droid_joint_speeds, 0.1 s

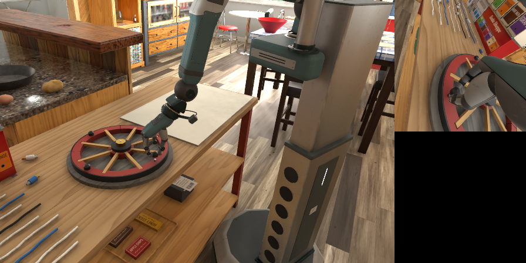R joints -78 69 98 -24 0, 165 549 72, 0 0 -100, 21 98 0, 7, tips 15 31 124, 16 61 125, 7 44 63. Torso joints 870. Base. Camera -560 927 617, 69 -53 -49, -58 -81 5

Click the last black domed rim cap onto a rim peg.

[0.02, 0.04, -0.07, 0.09, -0.03, 1.00, 0.000, 0.000, 0.000, 0.000, 0.000, 0.000, 0.000, 0.000, 0.000, 0.000, 0.000, 0.000, 0.00]
